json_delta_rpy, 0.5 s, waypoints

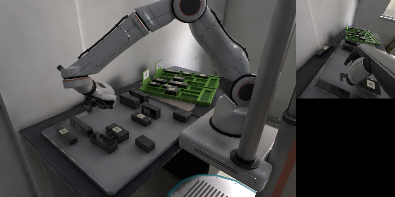R 555 322 98, 41 2 -91, 7 -100 1, 21, tips 21 37 176, 22 97 178, 9 61 105, -14 57 93, -30 55 85. Camera -193 732 573, 62 -63 -46, -71 -70 0

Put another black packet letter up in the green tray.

{"arm": {"position": {"x": -5.7, "y": 75.7, "z": -20.4}, "rotation": {"roll": 1.1, "pitch": -6.2, "yaw": -0.8}, "thumb": {"thumb_x": 0.1, "thumb_y": 0.3, "thumb_z": 0.1}, "index": {"index_x": -0.1, "index_y": -0.5, "index_z": -0.1}, "middle": {"middle_x": -0.2, "middle_y": -0.3, "middle_z": -0.1}, "ring": {"ring_x": -0.1, "ring_y": 0.3, "ring_z": 0.0}, "little": {"little_x": 0.4, "little_y": -0.1, "little_z": 0.1}}}
